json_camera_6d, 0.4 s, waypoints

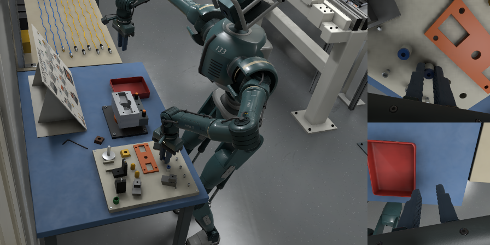R -277 -344 1871, -14 75 64, -60 -58 55, 24. L -72 137 1577, -14 75 65, -76 -50 42, 15. Base. Camera 1155, 13 -75 -65
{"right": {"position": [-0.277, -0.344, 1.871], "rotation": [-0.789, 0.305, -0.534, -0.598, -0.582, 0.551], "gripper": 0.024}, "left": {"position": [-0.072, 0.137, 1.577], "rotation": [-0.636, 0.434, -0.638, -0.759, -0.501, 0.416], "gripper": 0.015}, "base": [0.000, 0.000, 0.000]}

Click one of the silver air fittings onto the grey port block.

{"right": {"position": [-0.277, -0.344, 1.871], "rotation": [-0.789, 0.305, -0.533, -0.598, -0.582, 0.552], "gripper": 0.024}, "left": {"position": [-0.070, 0.128, 1.569], "rotation": [-0.637, 0.433, -0.638, -0.758, -0.501, 0.417], "gripper": 0.000}, "base": [0.000, 0.000, 0.000]}
